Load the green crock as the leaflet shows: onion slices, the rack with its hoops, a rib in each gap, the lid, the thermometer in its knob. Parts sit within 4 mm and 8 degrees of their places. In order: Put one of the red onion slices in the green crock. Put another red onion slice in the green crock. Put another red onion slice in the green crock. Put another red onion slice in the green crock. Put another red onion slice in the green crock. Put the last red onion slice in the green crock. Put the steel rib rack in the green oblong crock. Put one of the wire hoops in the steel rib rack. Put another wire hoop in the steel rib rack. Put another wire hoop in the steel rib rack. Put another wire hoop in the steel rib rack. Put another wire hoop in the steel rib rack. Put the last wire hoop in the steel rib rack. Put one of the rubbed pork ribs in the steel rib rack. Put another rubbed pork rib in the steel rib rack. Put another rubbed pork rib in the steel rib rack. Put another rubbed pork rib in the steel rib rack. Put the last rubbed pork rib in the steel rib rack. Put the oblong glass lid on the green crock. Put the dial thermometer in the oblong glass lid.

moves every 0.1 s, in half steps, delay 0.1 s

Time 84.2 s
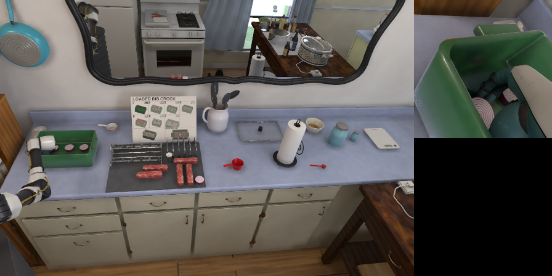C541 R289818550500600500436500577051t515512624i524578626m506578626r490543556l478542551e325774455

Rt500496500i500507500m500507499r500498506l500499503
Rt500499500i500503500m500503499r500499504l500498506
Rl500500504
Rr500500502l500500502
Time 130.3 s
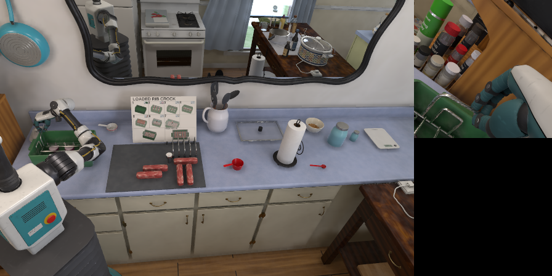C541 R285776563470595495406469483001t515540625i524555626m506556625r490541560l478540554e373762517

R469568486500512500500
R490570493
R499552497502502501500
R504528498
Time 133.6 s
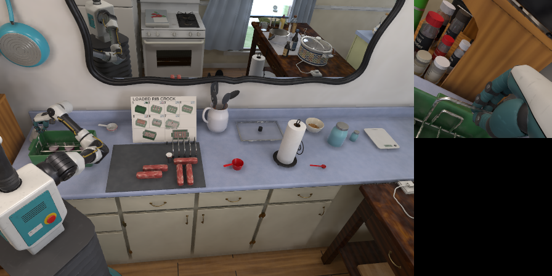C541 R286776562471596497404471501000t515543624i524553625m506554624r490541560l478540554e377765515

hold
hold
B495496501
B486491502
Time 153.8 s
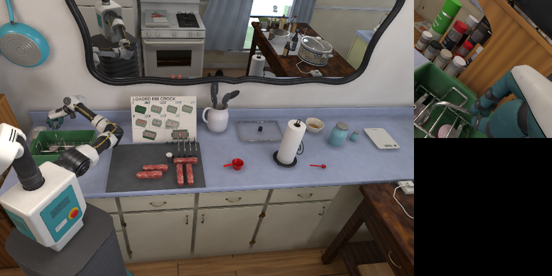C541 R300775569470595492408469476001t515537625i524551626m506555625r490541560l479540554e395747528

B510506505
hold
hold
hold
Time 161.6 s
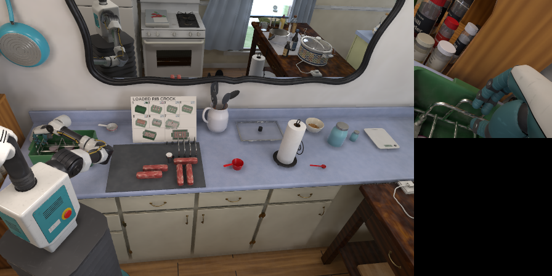C541 R280797561470595500405470507010t515534625i524560626m506559625r490541564l478540558e383769517

R501458498
R501446498
R515446506499494497500l501500501
R539454517501484491500
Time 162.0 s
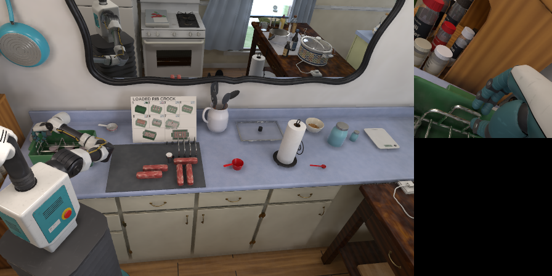C541 R280789561470595500405470507010t515534625i524559625m506559625r490541566l478539559e385764520

R563468529502476487500
R574482537503470485500
R569492533502470487500
R556494524501476488500
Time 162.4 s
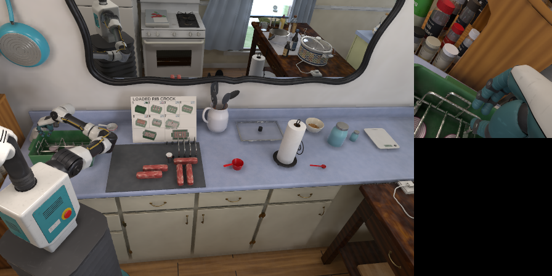C541 R292784567479598497403478490010t515534625i524559625m506559625r490541566l479539560e390751526

R537496513501484491500
hold
hold
R499496497
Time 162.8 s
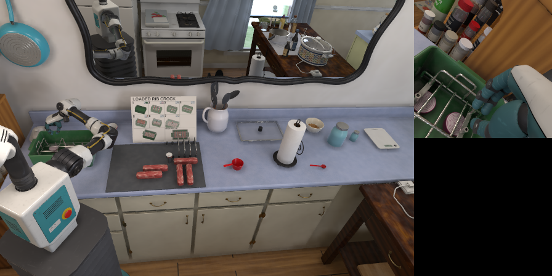C541 R299784570483599496403483481010t515534625i524559625m506559625r490541566l479539560e390749527

hold
hold
B498499499
B496497498
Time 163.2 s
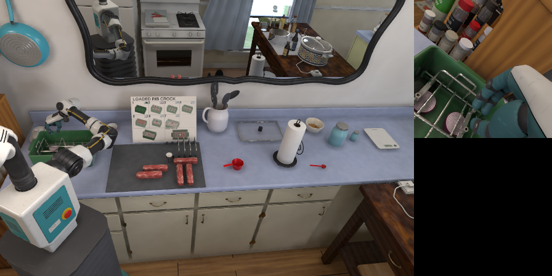C541 R299784570484599496403483481010t515534625i524559625m506559625r490541566l479539560e389749527

B492494497
B489492495
B486490493
B483488492
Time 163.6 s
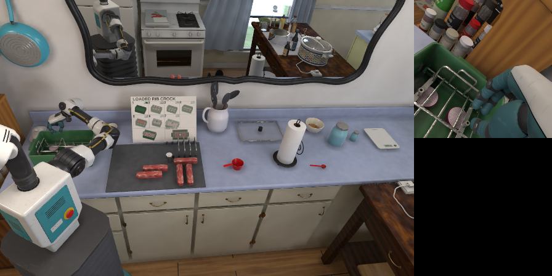C541 R303784571484599496403483482010t515534625i524559625m506559625r490541566l479539560e394749528

B479486491
B476484489
R503496495 B474482488
B472480487
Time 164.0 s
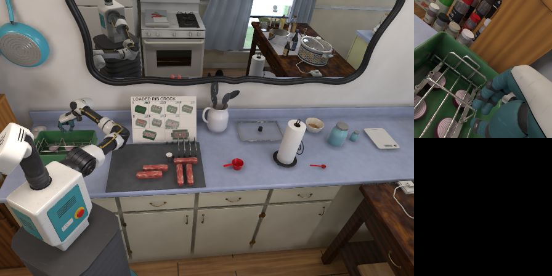C541 R318784575484599496403483484010t515534625i524559625m506559625r490541566l479539560e407749528

B469478486
B467477485
B466477484
B464475483
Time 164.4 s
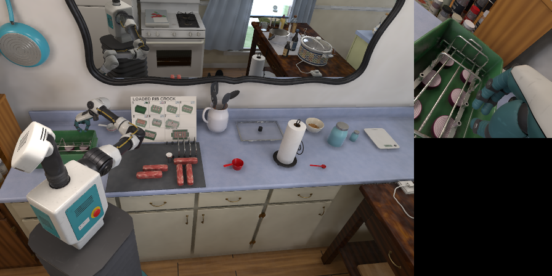C541 R340784579483599497402483488010t515534625i524559625m506559625r490541566l479539560e428749529

R499496494500500500500 B462474483
B461473483
B461473482
B461473481
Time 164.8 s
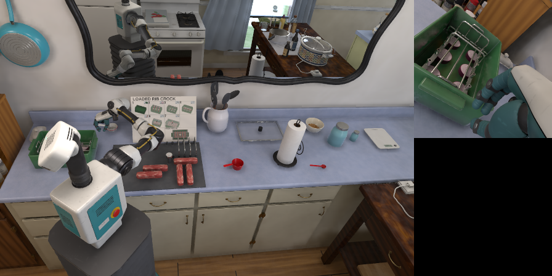C541 R367784583483599498402483493010t515534625i524559625m506559625r490541566l479539560e452749529

B460473481
B460473482
B460472482
B462473483
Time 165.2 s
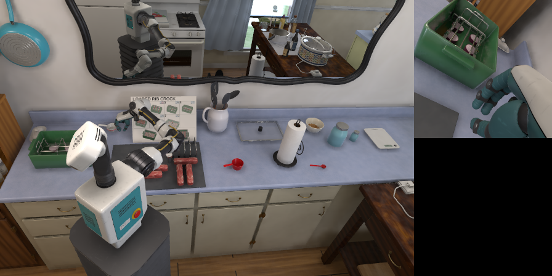C541 R397784586483599499401483499010t515534625i524559625m506559625r490541566l479539560e479749527

B462474483
B463475483
B464476483
B467477484
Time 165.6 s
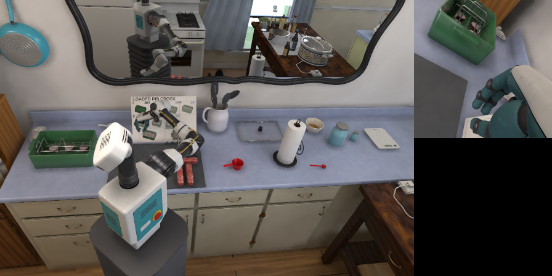C541 R425784587483599499402483504010t515534625i524559625m506559625r490541566l479539560e504749524

R497496498 B468478485
B470479486
B473481488
B475482489
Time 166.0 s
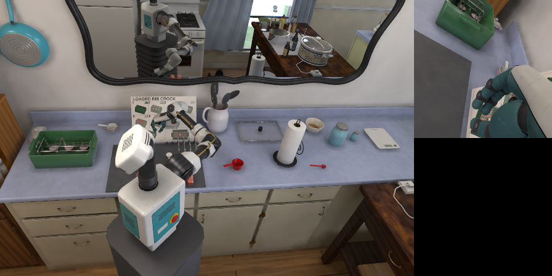C541 R449784587483599500402483508010t515534625i524559625m506559625r490541566l479539560e525749521

B478485490
B481487491
B484489492
B487491494
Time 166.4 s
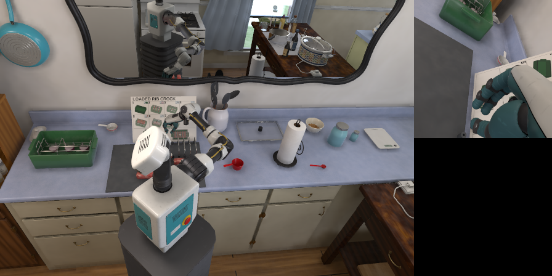C541 R466784586483598501402483511010t515534625i524559625m506559625r490541566l479539560e539749518

B490493496
B493495497
hold
hold
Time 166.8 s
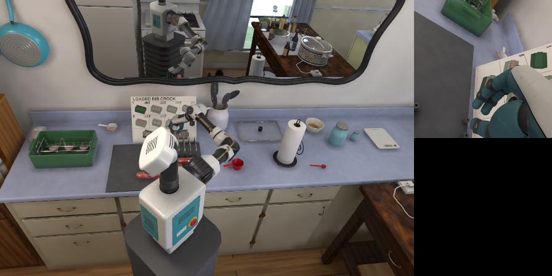C541 R474784586483599501402483512010t515534625i524559625m506559625r490541566l479539560e546749517

hold
R519500501501492496500t500498500i500502500m500502500
R545504502501484491500
R574508505502476487500
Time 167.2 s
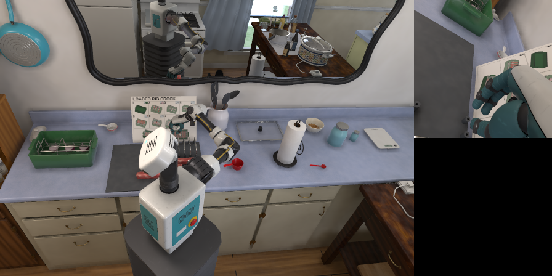C541 R476785586485599501402485509012t515533625i524560625m506560625r490541566l479539560e547748517

R585518503501472484500
R581540502500474486500
R565562501501478488500
R540568498501486491500
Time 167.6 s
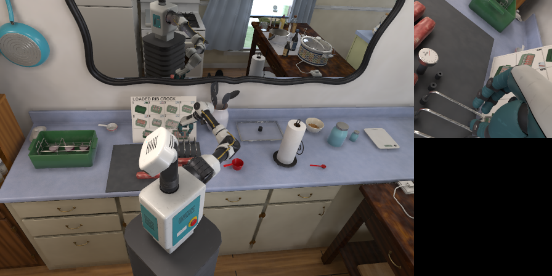C541 R491789587493600500400493494014t515532625i524561625m506561625r490541566l479539560e546747518

R517556497
R503530495499498497500
hold
hold
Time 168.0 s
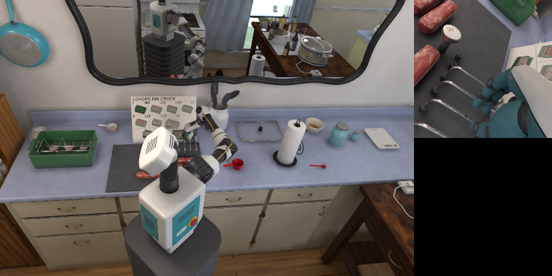C541 R496801588496600500401496487014t515532625i524561625m506561625r490541566l479539560e543751517

hold
R499498497
R501504496
R502512494500502500500
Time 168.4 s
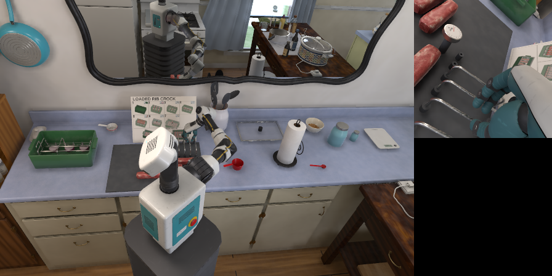C541 R496801588497600499401497487014t515532625i524561625m506561625r490541566l479539560e543752517

R503518492
R502522494
R501516496
hold
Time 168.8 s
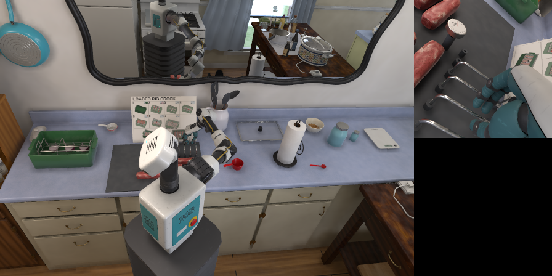C541 R497805587497600499401497488014t515532625i524561625m506561625r490541566l479539560e543753517

R499498497
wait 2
Rt500507500i500495500m500495500
hold
Rt500506500i500495500m500495500
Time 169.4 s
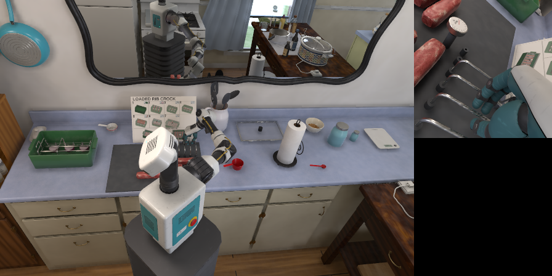C541 R497806587497600499401497488005t515537625i524558626m506557625r490541566l479539560e543753516

Rt500506500i500495500m500495500
Rt500501500i500494500m500495500
Rt500505498i499498499m500499499
Rt501509497i499498498m500498498r500500498l500500498
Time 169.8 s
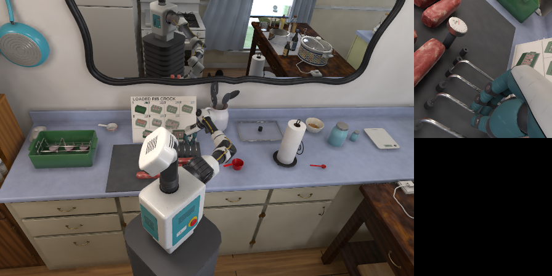C541 R497806587497600499401497488002t515537626i525554626m507554626r490541566l479539560e543753516

Rr500500497
Rl500500497
Rt501505498m499498499
Rt500501500i500499500m500499500r500500501l500500501
Rt500498500i500501500m500501500
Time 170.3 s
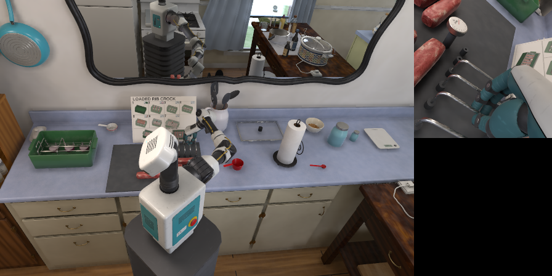C541 R497806587497600499401497488001t515539625i524556625m506556626r490541563l478539557e543753516

Rt500497500i500503500m500503500
Rt500495500i500505500m500505500
Rt500494500i500506500m500505500r500500501
Ri500503500m500503500l501500501
Rt500498500r500500501
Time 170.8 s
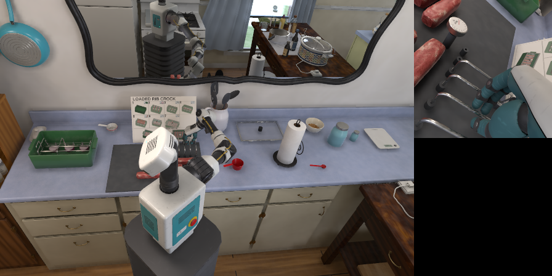C541 R497806587497600499401497488011t515534625i524561625m507561626r490541565l478539558e543753516

hold
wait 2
R501494496
hold
hold
